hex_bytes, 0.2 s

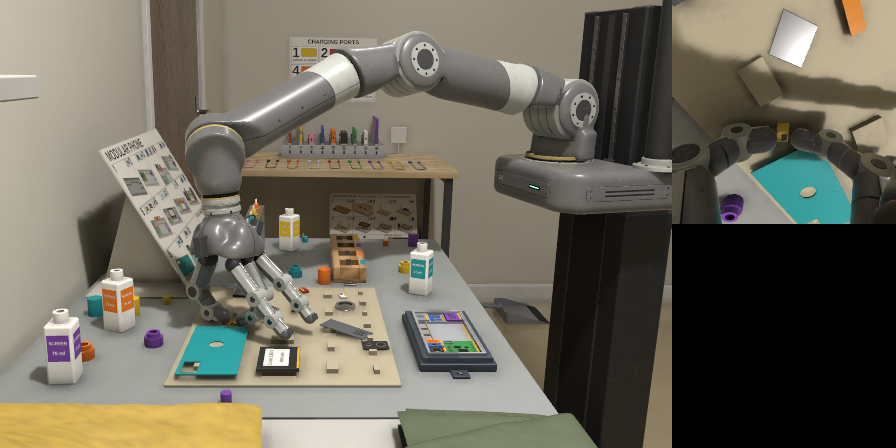R -157 396 1007, 9 99 -5, 87 -11 -48, 13, tips 0 -19 158, 30 125 157, 0 17 160, -30 119 162. Camera 407, 0 23 97, 100 -2 0

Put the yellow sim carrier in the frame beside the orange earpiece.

8067F5810800800800FB38008227FF8008008008007DE7FF800800800
